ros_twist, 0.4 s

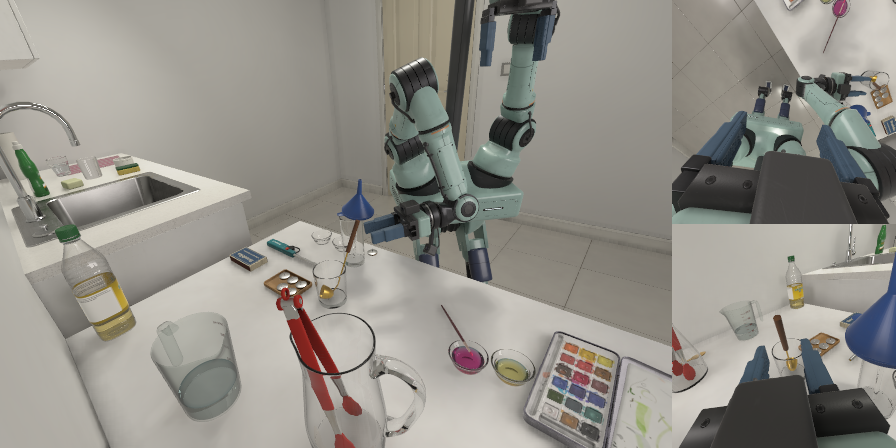R 325 -334 917, 18 -98 -10, -98 -18 0, 44. L 295 -39 1252, 0 0 -100, 0 -100 0, 94. Camera 985 -413 1266, -90 -1 -43, 4 99 -10

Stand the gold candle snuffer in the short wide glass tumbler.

right_twist: {linear: {x: -0.023, y: 0.116, z: 0.116}, angular: {x: 0.00, y: 0.00, z: 0.00}}
right_gripper: {position: 0.044}
left_twist: {linear: {x: 0.000, y: 0.000, z: 0.000}, angular: {x: 0.00, y: 0.00, z: 0.00}}
left_gripper: {position: 0.094}
